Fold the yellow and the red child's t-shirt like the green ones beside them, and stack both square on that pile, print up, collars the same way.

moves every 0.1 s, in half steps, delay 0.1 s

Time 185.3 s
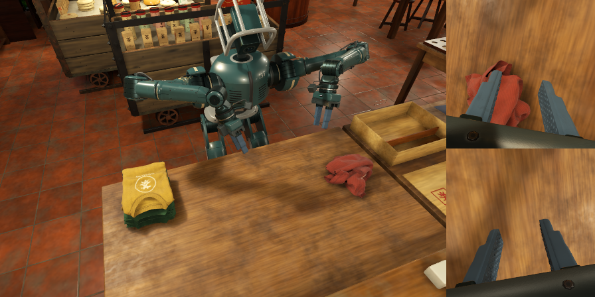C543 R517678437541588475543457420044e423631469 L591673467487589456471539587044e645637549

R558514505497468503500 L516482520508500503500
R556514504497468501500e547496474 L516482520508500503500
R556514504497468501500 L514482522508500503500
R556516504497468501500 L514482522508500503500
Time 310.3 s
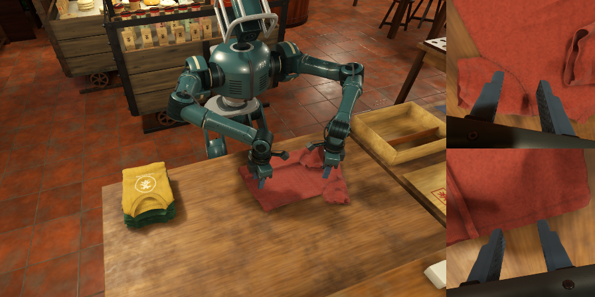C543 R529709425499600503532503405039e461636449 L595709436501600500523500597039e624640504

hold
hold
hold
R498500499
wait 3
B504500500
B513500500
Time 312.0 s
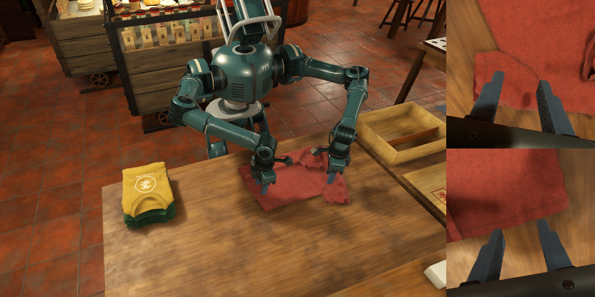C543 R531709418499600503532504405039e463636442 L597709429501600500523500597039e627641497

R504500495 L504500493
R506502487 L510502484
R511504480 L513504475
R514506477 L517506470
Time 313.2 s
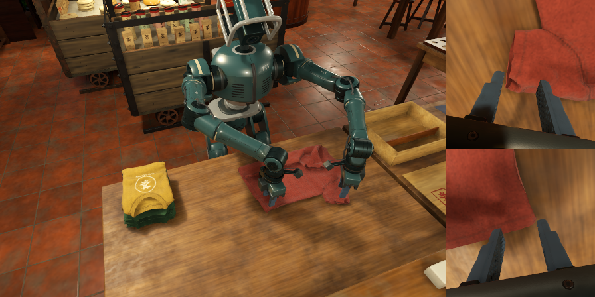C543 R538711406499600503532504405039e475642441 L606711414500600500521500598039e615647488

hold
hold
R501504498 L500504500
R501510498 L500510500
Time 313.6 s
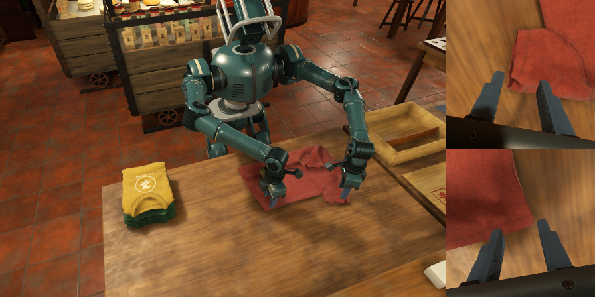C543 R538712406499600503532503405039e475642441 L606712414500600500521500598039e615647488

R500516500 L500516500500498500500
R502520501 L500520500500496500500
R502522501 L500522500500496500500
R501524498 L500524500500496500500
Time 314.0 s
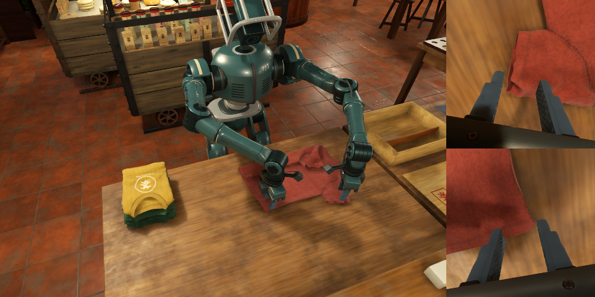C543 R538716406499600503532503405039e475644441 L606716414499600500519500598039e615649488

R501526498 L500524500500496500500
R500524500 L501524498498496499500
R500522500 L500524500498496499500
R500522500 L499522502500496500500
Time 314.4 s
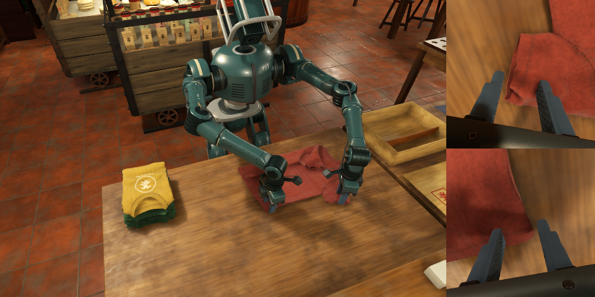C543 R538721406499600503532503405039e476647441 L606722414500600500516500599039e615652487

R503518499 L500516500
R503512499 L499512497
hold
hold
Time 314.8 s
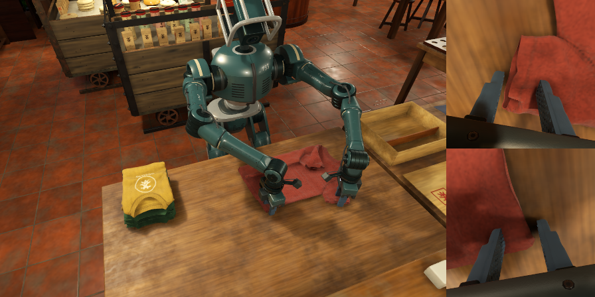C543 R538724406499600503532503405039e477648441 L606724414500600500515500599039e614653487

hold
R500502500 L500502500
R500504500 L500504500
hold
R500502500
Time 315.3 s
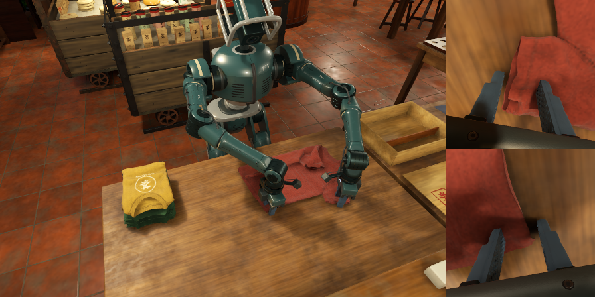C543 R538724406499600503532503405039e477649441 L606724414500600500515500599039e614653487

hold
hold
R500504500
hold
R498504499
L500502500
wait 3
R500502500500500500497 L500502500500498500497
hold
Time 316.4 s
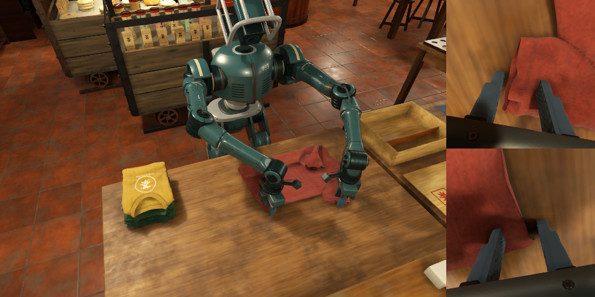C543 R538724406499600503532504405036e477649441 L606724414500600500515500599039e614654487

hold
hold
R500504500500500500496 L502502501500500500495
hold
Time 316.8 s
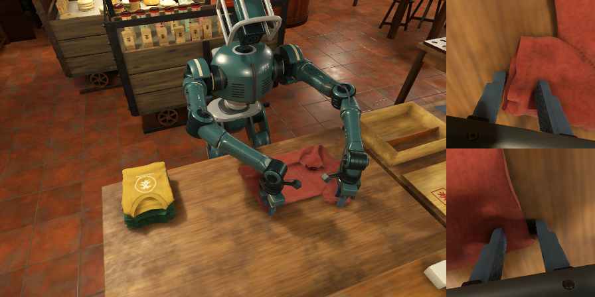C543 R538724406499600503532504405032e477649441 L606724414500600500514500599032e614654487

R499502502500500500497
R499502502500500500490 L500502500
R498504499500502500497 L499500502500500500496
R498504499500502500505
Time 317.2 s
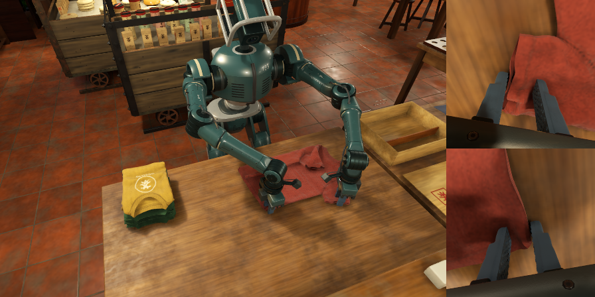C543 R538724406499600504532504405022e477649441 L606724414500600500514500599027e615653487

R499504502500500500496 L501502503500500500495
R499504504
R499504504500500500495 L501502503500500500496
R499504504 L501502504
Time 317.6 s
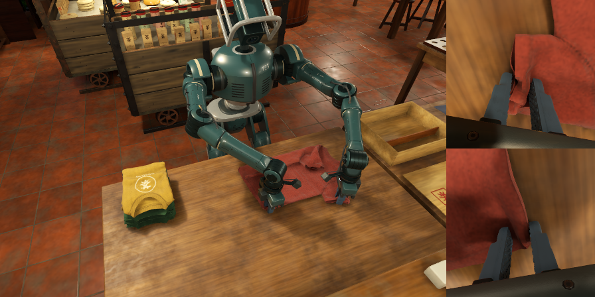C543 R538724407499600504532504405019e476649441 L606724415500600500514500599018e616653488

R498504506500500500495 L501502504500500500495
R496504507 L501502504
R496504505500500500496 L501502504500500500497
R498504506 L502502507
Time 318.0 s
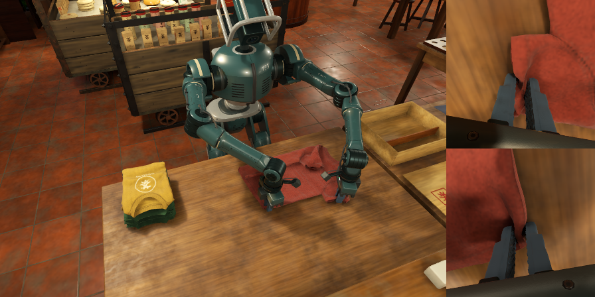C543 R538724408499600504532504405010e475648441 L606724416500600500514500599010e617653489

R498504506500500500497 L502502507500500500497
R497504508 L502502507
R496504507500500500497 L502502507500502500497
R495504509 L501502509
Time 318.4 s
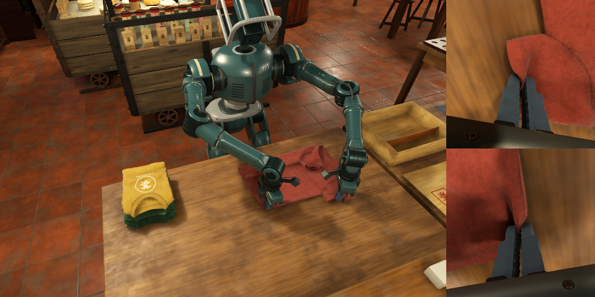C543 R537724409499600503532504405003e474648441 L606724418500600500515500599004e619652490

R497504508 L502502507
hold
hold
R499504502500500500505 L500502500500500500505
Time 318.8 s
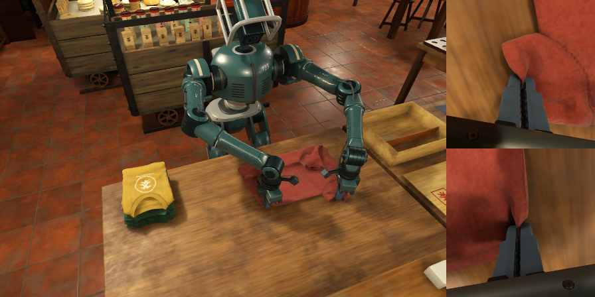C543 R537724410499600503532503405003e473647441 L606724419500600500515500599004e620652491

hold
hold
hold
hold
R500500500498500499500 L500494500500496500500
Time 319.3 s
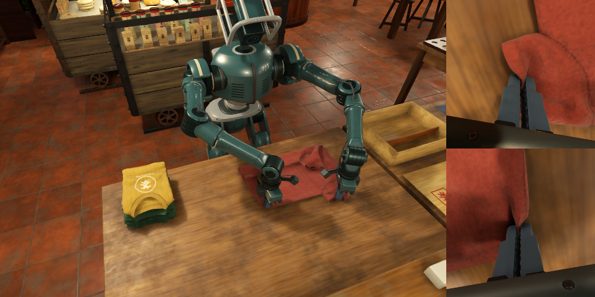C543 R537724410499600503532503405003e473647441 L606724419500600500515500599005e620652491

R500496500496500499500 L501488503498494499500
R497492501494500498500 L503480505496490499500
R497488503492500497500 L503476509496488499500
R498486506491500497500 L500472513496486499500
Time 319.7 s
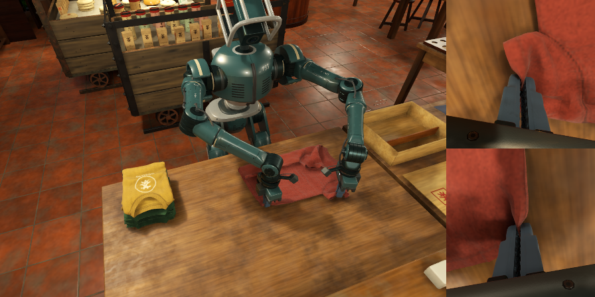C543 R537723411500600499532499405003e471645441 L607720420501600498508502600005e623649493

R498484506489500496500 L499472516496486499500
R498486506489500496500e487476502 L500474519494484500500
R497488508491500497500 L499474521494484500500
R497488509491502497500 L497476527496486501500e521470524
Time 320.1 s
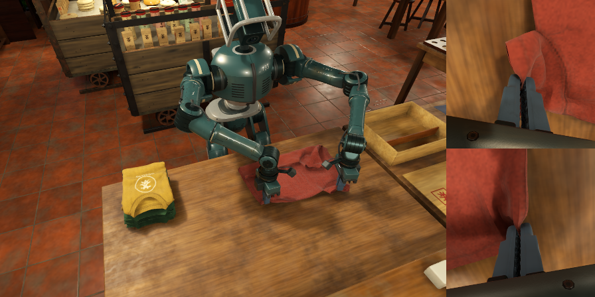C543 R536720412503600491532491406003e467641441 L607715424502600493497507600005e628644498

R494488511489502496500 L494478530496486499500e522470529
R493490515489500496500 L492480535494484498500e526482530
R493492515491500497500 L492482537494484500500e525482532
R495494515491500497500 L491484539496484501500e523484531
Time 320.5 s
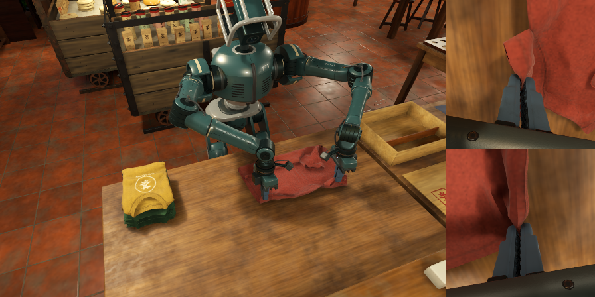C543 R535718415506598483531482407003e463637442 L605710431504599489486511598005e633639504

R494494517489500496500 L489486540496484501500e521486530
R492494516489500496500 L489488540496486501500
R492494518490500499500 L487490544496486501500
R494494519490500499500 L487492546494484500500
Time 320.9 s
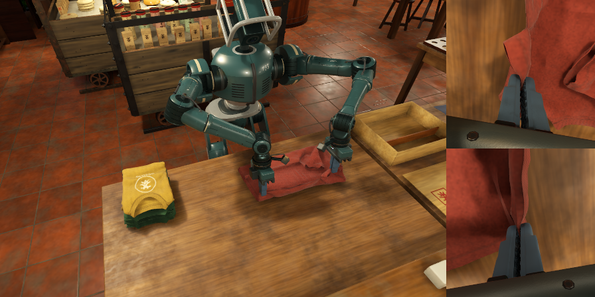C543 R533716419508596474531473409003e460634443 L602707442505599485473515595004e638636511

R494498519489500496500 L487494544494484500500
R492500518489500496500 L485498546496484501500
R492500518491500497500 L485502546495486503500
R492500518491500497500 L485504544493486502500
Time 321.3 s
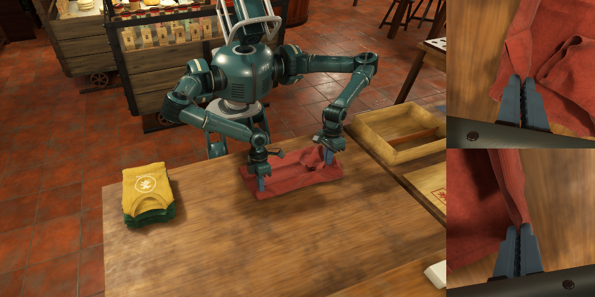C543 R532716423511594468530466411003e457633443 L599707450506598482464519591004e642635518

R494502519489500496500 L485506544494484500500
R494502519489500496500 L484506541496484501500
R492502516491500497500 L485508539495486503500e507496517
R493504515491500497500 L485510537495486503500
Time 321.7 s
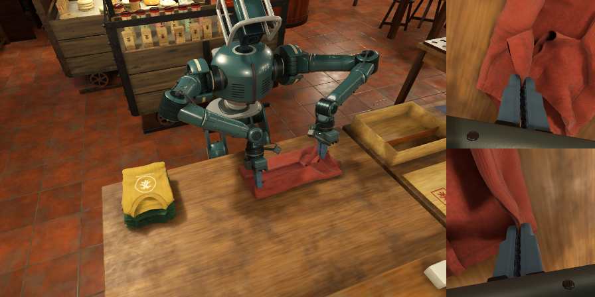C543 R530716427513591460529458414003e456632444 L596708460507597478453523586004e644635522

R495506515488500498500 L486512535493486502500
R495508515488500498500 L487516533493484502500
R496508513491500497500 L486518529495484503500
R494508511491500497500e503502499 L488518523496486501500
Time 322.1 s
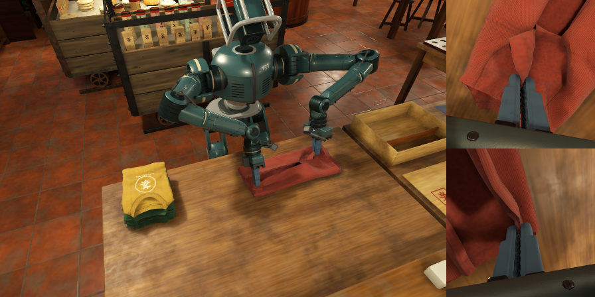C543 R529717430515587453528451418003e456633444 L593711467508596474444526578004e646637525

R495506509491500497500e504502499 L489518520494486500500
R497506508491500497500 L490518516493488502500
R498508506491500497500 L491520514495488503500
R499506504491500497500 L492518510495488503500
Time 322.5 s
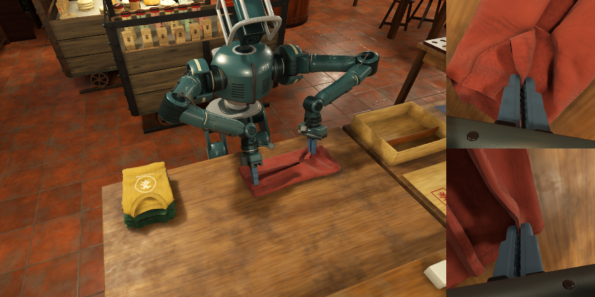C543 R528719432518583447527444421003e456634443 L591715471510595471436528571004e646639524

R499506504492500497500 L494516506495490503500
R499506504494500498500 L494512504495492503500
R499504502496500499500 L497508501497494501500
R500502500 L500506500
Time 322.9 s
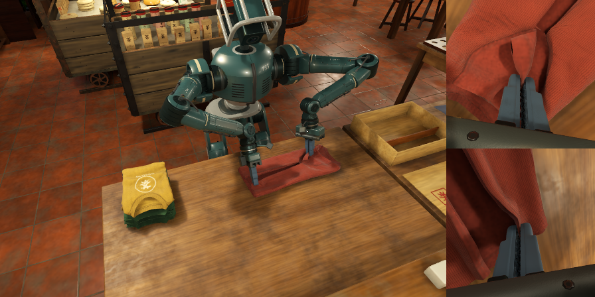C543 R528720433519580443526440424003e457636443 L590718472510594469431529566004e646641523

L500502500
hold
hold
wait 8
R500502500 L497502503
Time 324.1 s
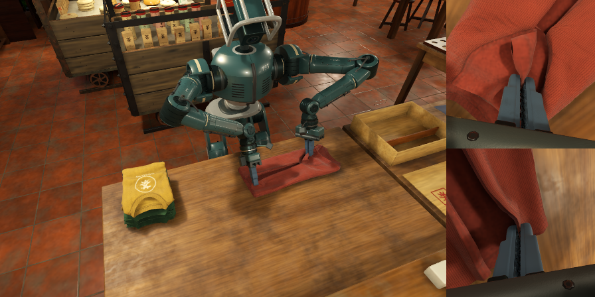C543 R528720433519580444526440424003e457636443 L589718472510594469431529566004e646641523

L496506507500498500500
R499504502 L495508509501496503500
R499504504500500500510 L494508511503496503509
R498502506500500500504 L492506510
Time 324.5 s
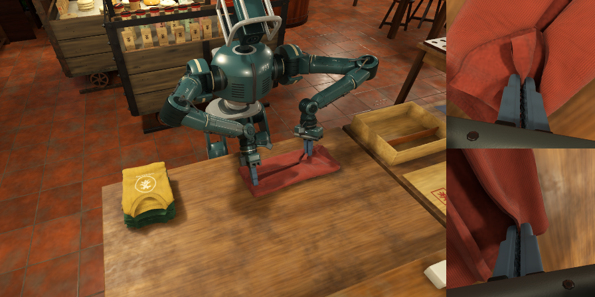C543 R528721433519580443526440424007e457637442 L588719473510595470429528565005e646642523

R498500506502500501504 L492502510504498501510
R499500504506500502500 L493500508506500502505
R499496504508500503513 L496500505506500502504
R498496506509500503500 L497498503504500501500
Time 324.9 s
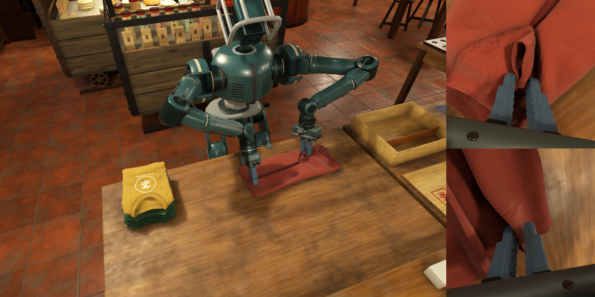C543 R527721434518582446526443422018e457636443 L587720475509596473429525565011e645642522

R498496506509500503507 L494498504504500501513
R498496506508500503500 L494498504506500502500
R499496508509500503500 L494500506506500502500
R498498512513500504500 L493500508508500503500e496490494
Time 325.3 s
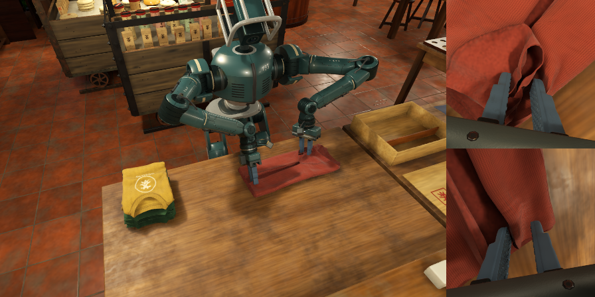C543 R527720435516586452528449418025e456634443 L586719476508597476428522566024e645642521

R496500513515500505500e499486504 L489500513511500504500
R494502519517500506500 L484500516513500504500
R492504523519500506500 L480502521513500504500
R492504523521500507500 L480502521513500504500
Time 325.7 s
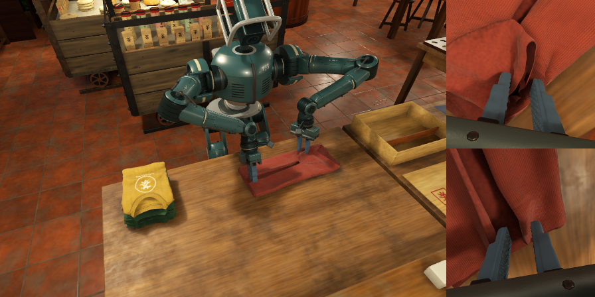C543 R526720439512592463529461413025e455632444 L583719480505599485428514568024e644641519

R492502523521500505503 L483502520513500504504
R494500519520500504500 L487502513511502506500
R495500515518500504515 L493500508508504507516
R496494513518500502500 L503492503506510508500
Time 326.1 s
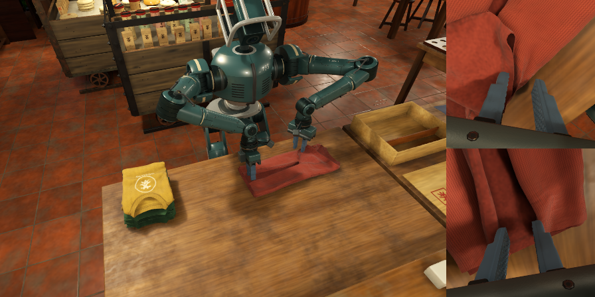C543 R524720444508597479531477408040e454632444 L580719483500600494429504570041e643641518

R498486512518498498516 L511486499501516509515
R501476511517498493500 L518478498499518508500
R501468511517498493516 L526470498499520510515
R501460509516498495500e478486509 L534460494499520510500
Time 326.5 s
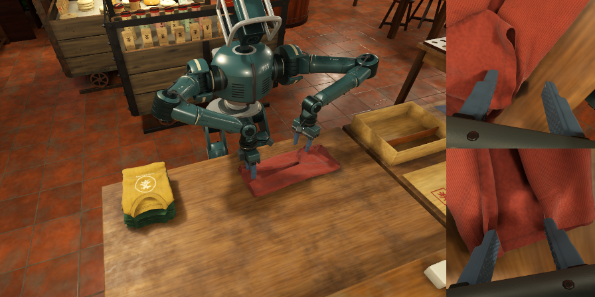C543 R524714446512599492531488406064e448632445 L585714482492600494440500580064e647641527

R503454509516498495514 L540456494499518510514
R504452508516500495500 L542454493499516508500
R504454506514500496507 L542454489497516508507
R503460503511498497500 L535462489498514506500
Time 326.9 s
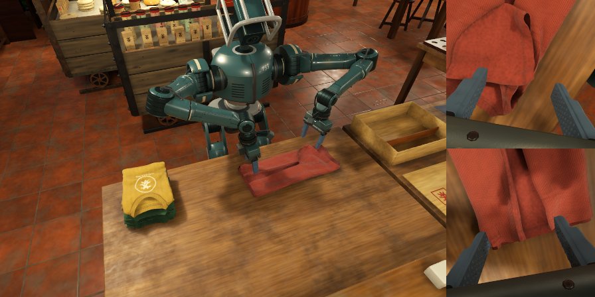C543 R525704447516599502531497405080e444630447 L594704480485599494450498586080e651640539

R503470503509498497500 L528474492499510504500
R502486501 L515486494
hold
R500500500 L500500500
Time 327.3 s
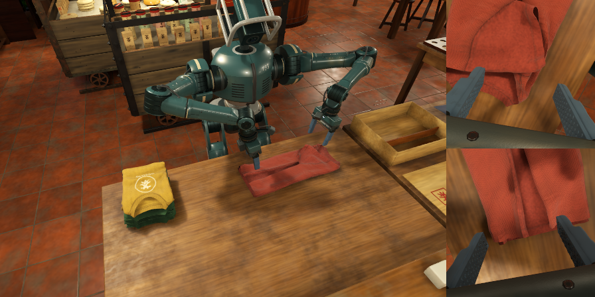C543 R525701448517598506532500405080e443629448 L596701479484598494453497588080e651640541

hold
hold
R500510500e502506501 L500510500e500504500
R500528500e502522501 L500526500e500520500
R500542500e500538500 L500540500e500536500
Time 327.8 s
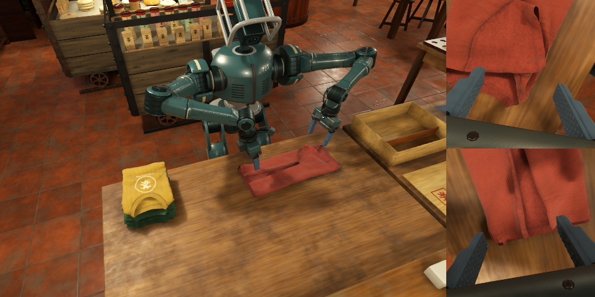C543 R525706448517598505532500405080e443631448 L596705479484599494452497588080e651642541

R500546500e500544500 L500548500e500544500
R500542500e500542500 L500544500e500542500
R500532500e499538502 L500534500e499538502
R500518500 L500516500e499520502
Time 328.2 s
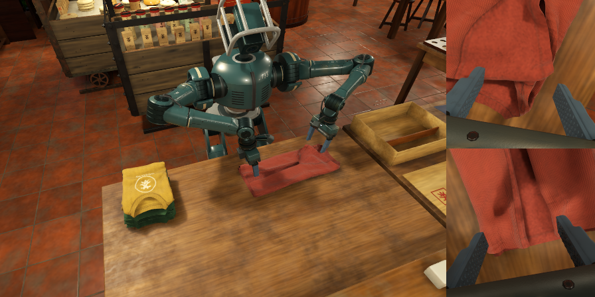C543 R525714448517598505532500405080e443641448 L596714479484598494452497588080e651651542

Le500506500
hold
hold
hold
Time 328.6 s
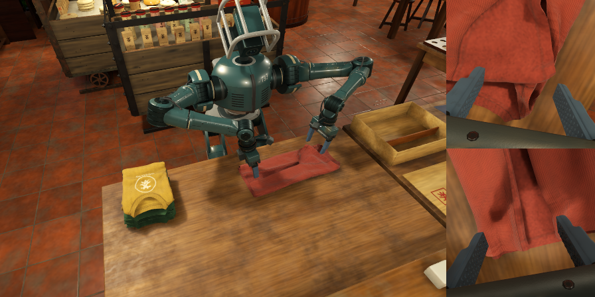C543 R525714448517598505532500405080e443641448 L596714479484599494452497588080e651652542

R505500497499500502500 L504502493501502498500
R510500495499500504503 L507500485501504496503
R513500492497500508500 L510500478502506494500
R515500492497498509503 L511502474503508492505
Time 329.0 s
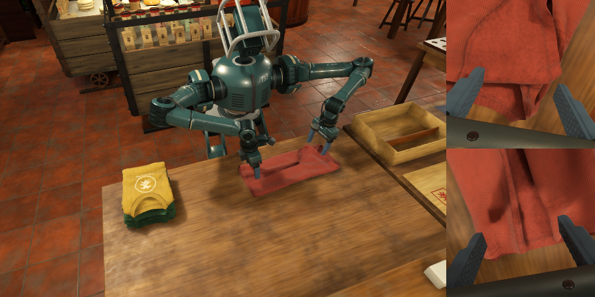C543 R527714446513599504532500405086e447640447 L598714476487599496455498589086e650651538

R518502491497498509500 L513502473503510491500
R518502491497500509500 L513502473504510489503
R515504492497500509500 L512504477502510488500
R513504494496500511504 L508506482501510490500
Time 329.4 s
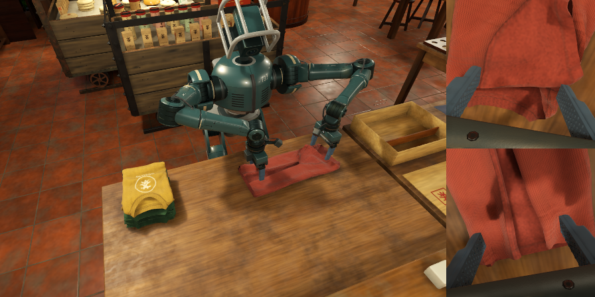C543 R531715445505600502533500406090e455639446 L601715470495600499462499593089e648650531

R508506494496500511500 L506506487503508491500
R504506495497498508500 L504506493503508491500
R501512498499498504500 L501512498
R500520500499500502500 L500518500
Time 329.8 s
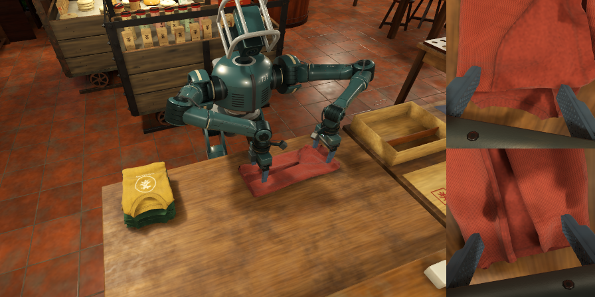C543 R532716444500600500534500406090e460639445 L601716469500600501467499594089e647649528

R500526500 L500524500
R500530500 L500526500
R500526500 L500524500
R500520500 L500520500
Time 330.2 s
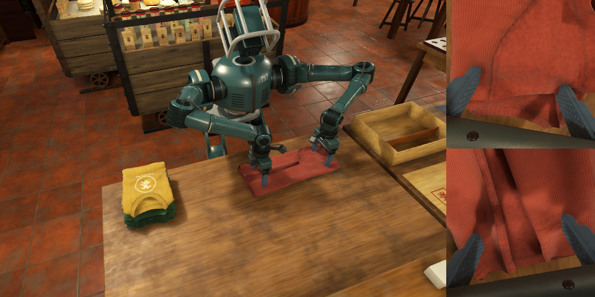C543 R532722444500600500533500406090e461641444 L601722469499600501467499594089e647651527

hold
R500504500
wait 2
R500502500 L500504500
R500504500 L500506500
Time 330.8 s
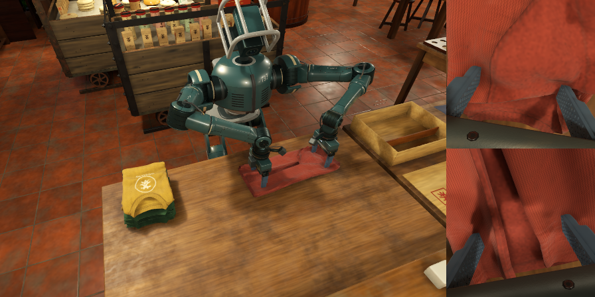C543 R532723444500600500533500406090e461642444 L601723469499600501467499594089e647652527

L500506500
R500504500
hold
R500502500
hold
R501502496500498500500 L500504500498498499500
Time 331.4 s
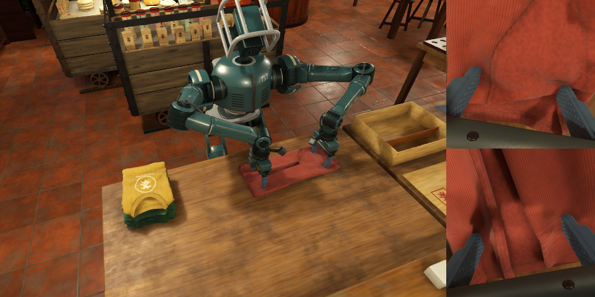C543 R532723444500600500533500406090e461642444 L601723469499600501466499594089e647652526

R501502492500496500500 L497504503498496499500
R501502485500492500500 L494504506500492500500e498492499
R500502481500488500500 L490504509501488498503
R501502477500486500500 L488504511501486498503
